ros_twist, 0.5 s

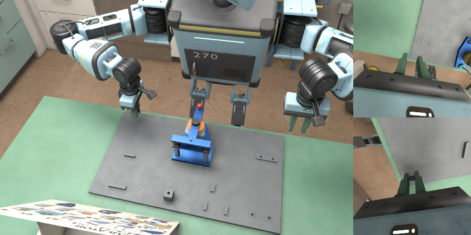R 353 -266 966, 0 0 -100, 100 -1 0, 14. L 408 278 1083, 1 0 -100, 0 -100 0, 26. Base. Camera 1042 96 1843, -61 -18 -77, -23 97 -5

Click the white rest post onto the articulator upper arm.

right_twist: {linear: {x: 0.097, y: 0.180, z: 0.100}, angular: {x: 0.00, y: 0.00, z: 0.00}}
right_gripper: {position: 0.000}
left_twist: {linear: {x: 0.000, y: 0.000, z: 0.000}, angular: {x: 0.00, y: 0.00, z: 0.00}}
left_gripper: {position: 0.025}
cmd_vel: {linear: {x: 0.000, y: 0.000}, angular: {z: 0.000}}
